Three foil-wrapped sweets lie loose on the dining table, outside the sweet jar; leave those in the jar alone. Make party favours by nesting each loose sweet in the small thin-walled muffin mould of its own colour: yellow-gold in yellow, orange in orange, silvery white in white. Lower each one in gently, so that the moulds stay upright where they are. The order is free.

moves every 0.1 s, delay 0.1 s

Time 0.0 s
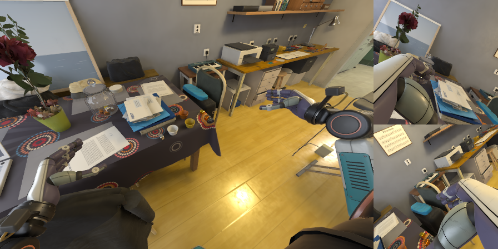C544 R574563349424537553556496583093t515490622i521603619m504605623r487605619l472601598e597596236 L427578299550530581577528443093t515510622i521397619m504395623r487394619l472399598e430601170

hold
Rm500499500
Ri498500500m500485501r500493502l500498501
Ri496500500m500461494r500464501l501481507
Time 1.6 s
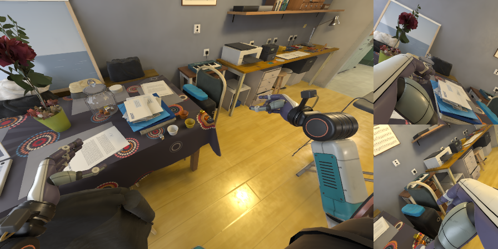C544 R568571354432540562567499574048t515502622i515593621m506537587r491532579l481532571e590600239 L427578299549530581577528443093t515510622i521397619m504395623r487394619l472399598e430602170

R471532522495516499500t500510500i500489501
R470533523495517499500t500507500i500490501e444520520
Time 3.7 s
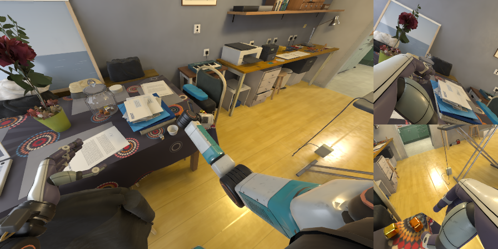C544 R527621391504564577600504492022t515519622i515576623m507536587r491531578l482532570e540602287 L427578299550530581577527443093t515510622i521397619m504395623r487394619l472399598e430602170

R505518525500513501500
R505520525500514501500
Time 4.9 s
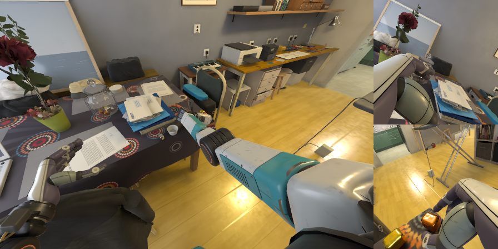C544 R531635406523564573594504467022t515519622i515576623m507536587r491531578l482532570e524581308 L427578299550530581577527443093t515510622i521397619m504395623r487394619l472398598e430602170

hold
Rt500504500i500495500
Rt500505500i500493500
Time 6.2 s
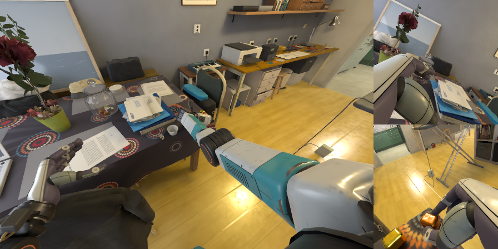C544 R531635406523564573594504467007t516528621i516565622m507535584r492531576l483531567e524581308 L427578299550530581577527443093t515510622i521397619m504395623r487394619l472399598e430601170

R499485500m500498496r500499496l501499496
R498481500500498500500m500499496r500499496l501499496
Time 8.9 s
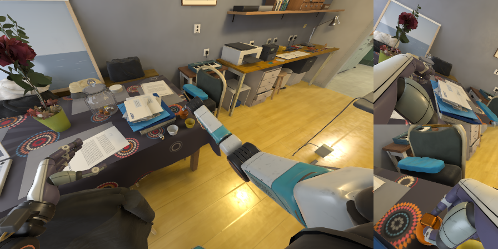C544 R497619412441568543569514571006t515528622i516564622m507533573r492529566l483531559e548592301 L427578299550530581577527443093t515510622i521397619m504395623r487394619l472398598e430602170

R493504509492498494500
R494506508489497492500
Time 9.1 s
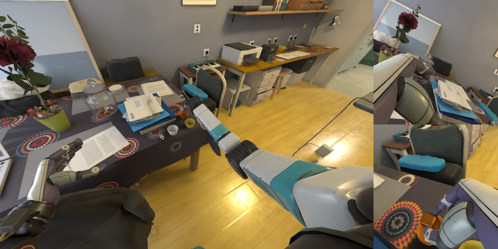C544 R496620413442571540568515572006t515528622i516564622m507533573r492529566l483531559e546590303 L427578299549530581577528443093t515510622i521397619m504395623r487394619l472399598e429602170

R495508507487496491500
R495509506486496490500
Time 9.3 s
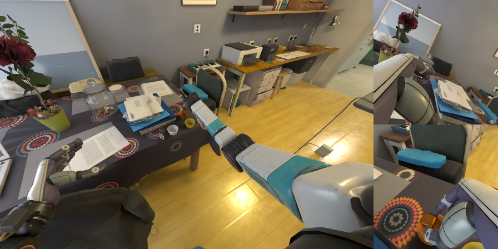C544 R495622415445577533568517572006t515528622i516564622m507533573r492529566l483531559e542585307 L427578299549530582577527443093t515510622i521397619m504395623r487394619l472399598e430602170

R496510504487496490500
R498510503489497492500
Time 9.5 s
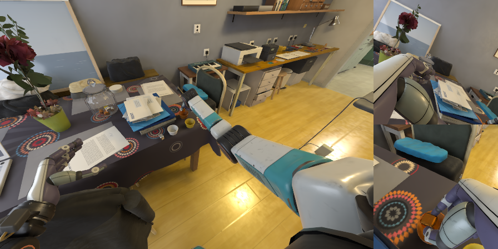C544 R494624416450584523567520572006t515528622i516564622m507533573r492529566l483531559e537579312 L427578299549530582577527443093t515510622i521397619m504395623r487394619l472399598e430602170

R500510501493498495500
R500509501496499497500t502509498m500500499r500501498
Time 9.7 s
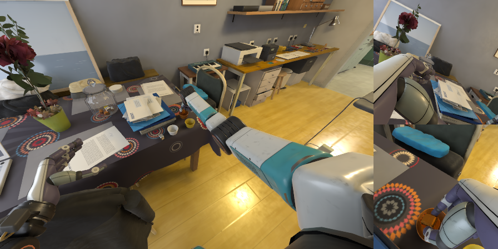C544 R493627416455588514566522572006t515528622i516564622m507533573r492529566l483531559e532573315 L427578299549530582577527443093t515510622i521397619m504395623r487394619l472398598e430602170

R500508500
R500504500
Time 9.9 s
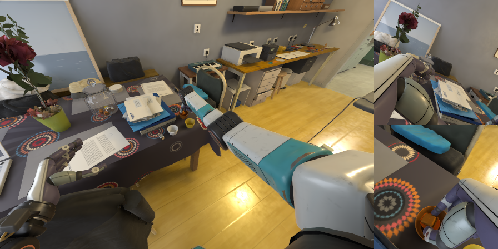C544 R493629416457590511566523572006t515528622i516564622m507533573r492529566l483531559e530570317 L427578299549530582577527443093t515510622i521397619m504395623r487394619l472399598e430602170

hold
R500500500
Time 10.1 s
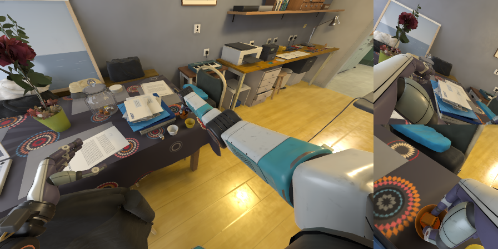C544 R493630416458590510566523572005t516529622i516565622m507533573r492529566l483531559e529570317 L427578299550530581577527443093t515510622i521397619m504395623r487394619l472398598e430602170

hold
hold
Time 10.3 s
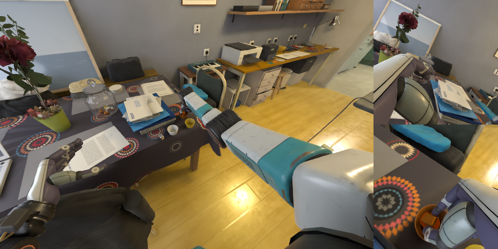C544 R493631416457590511566523572005t516529622i516565622m507533573r492529566l483531559e529570317 L427578299550530581577527443093t515510622i521397619m504395623r487394619l472399598e430602170

hold
hold
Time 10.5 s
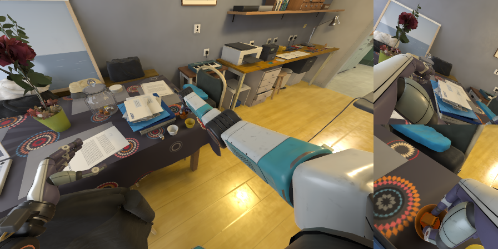C544 R493631416458590511566523572005t516529622i516565622m507533573r492529566l483531559e529570317 L427578299550530581577527443093t515510622i521397619m504395623r487394619l472398598e430601170

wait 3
Rt500504499i500496499r500500499
Rt501500500i500499500r500500501l501500500
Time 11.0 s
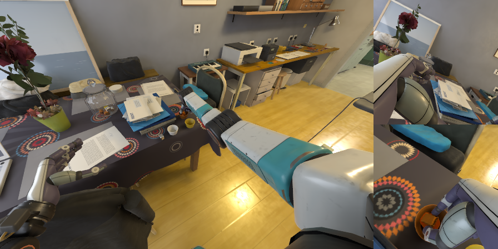C544 R493631416457590511566523572005t516529622i516565622m507533573r492529566l483531559e529570317 L427578299550530581577527443093t515510622i521397619m504395623r487394619l472399598e430602170

Rt500499500i500501500r499500500l499500500
Rr500500499l499500500
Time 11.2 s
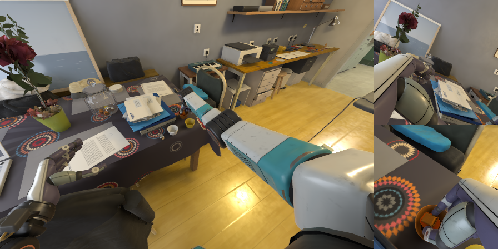C544 R493631416457590511566523572007t516528622i515566622m507533573r493529566l483531559e529570317 L427578299550530581577527443093t515510622i521397619m504395623r487394619l472399598e430602170

Rt500501500i500499500r500500499l500500501
Rt500501500l501500500
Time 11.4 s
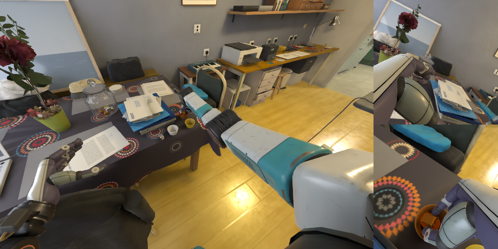C544 R493631416457590511566523572008t516527622i516566622m507533573r492529566l482531558e529570317 L427578299550530581577527443093t515510622i521397619m504395623r487394619l472399598e430602170

hold
hold
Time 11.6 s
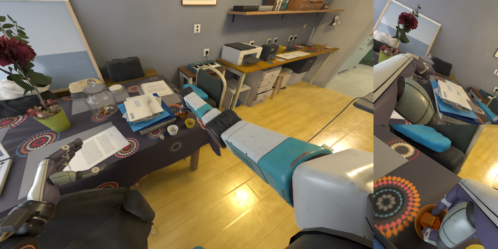C544 R493631416457590511566523572007t516527622i515566623m507532572r493529566l482531559e529570317 L427578299550530581577527443093t515510622i521397619m504395623r487394619l472399598e430602170

R500497500t500499500i500501500
R500496500t500498499i501502499
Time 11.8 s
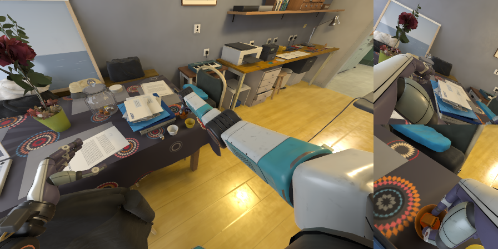C544 R493631416457590511566523572007t516527622i515566623m507532572r493529566l483531558e529570317 L427578299550530581577527443093t515510622i521397619m504395623r487394619l472399598e430601170

R500497499
Rt500498500i500502500m500500502r500500501l500500502
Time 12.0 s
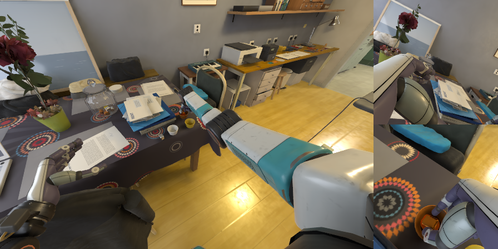C544 R493630416457590511566523572009t516526622i516567622m507532572r493529566l483531558e529570317 L427578299550530581577527443093t515510622i521397619m504395623r487394619l472399598e430602170

Rt499497500i499503501m500502505r499501504l500500506
Rm500502507r499501506l500501505
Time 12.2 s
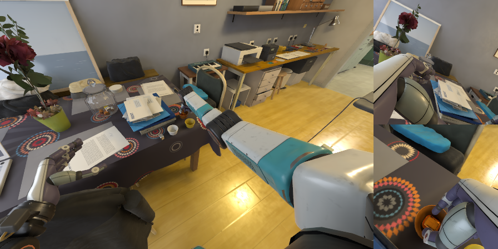C544 R493630416457590511566523572011t516525622i516569622m507532573r493529566l482531559e529570317 L427578299550530581577527443093t515510622i521397619m504395623r487394619l472399598e430602170

Ri499502500m500501505r499501506l500501507
Rm500501503r499501504
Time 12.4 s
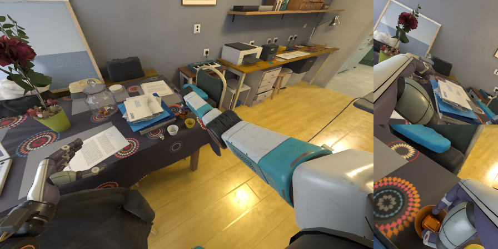C544 R493630416457590511566523572014t515523622i516570623m507534578r492530571l482531563e529570317 L427578299550530581577527443093t515510622i521397619m504395623r487394619l472399598e430602170

Rm500501503r500501503
Rm500501503r500500503l500501502
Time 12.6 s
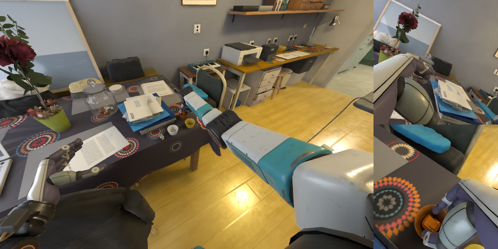C544 R493630416457590511566523572014t515523622i515570623m507534579r491531574l482532566e529570317 L427578299550530581577527443093t515510622i521397619m504395623r487394619l472399598e430602170

Rm499501503r500500502l500501502
R500498500m499501503
R501492500r500500501l500500501
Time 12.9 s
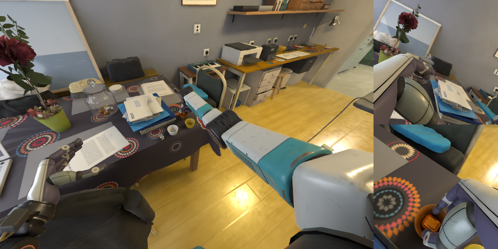C544 R493630416457590511566523572015t515523622i515571623m507535582r492531576l482532567e529570317 L427578299550530581577527443093t515510622i521397619m504395623r487394619l472399598e430602170

R503485500m500501502l500500501
R508476499502500501500m500501502r500500501
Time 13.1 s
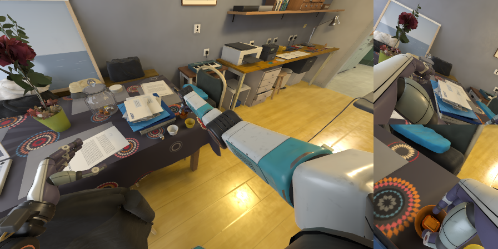C544 R493628416457590511566523572016t515523622i515571623m506536583r492531576l482533568e530570317 L427578299550530581577527443093t515510622i521397619m504395623r487394619l472398598e430601170

R516470498504501502500l500500502
R531473496507502503500m500500502
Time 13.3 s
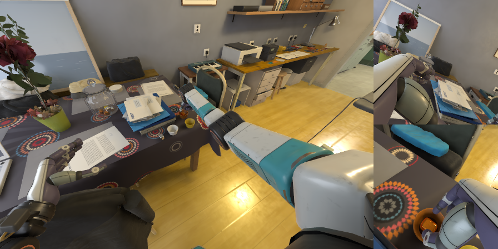C544 R495623416457590512566522572016t515523622i515571623m506536584r492531577l482532568e533572316 L427578299550530581577527443093t515510622i521397619m504395623r487394619l472399598e430601170

R544481494510502505500i500501500e550527482
R551493492513502507500e555528475
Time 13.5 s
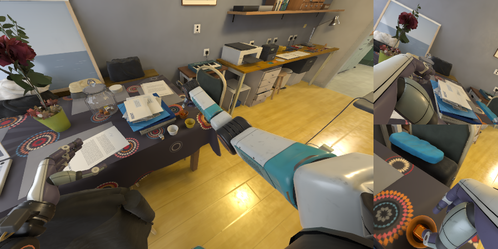C544 R501617415456588517567520572016t515523622i515571623m506536585r492531577l482532569e541577314 L427578299550530581577527443093t515510622i521397619m504395623r487394619l472398598e430601170

R553501492514503507500m500500501l501500501e552525471
R551507492514503507500
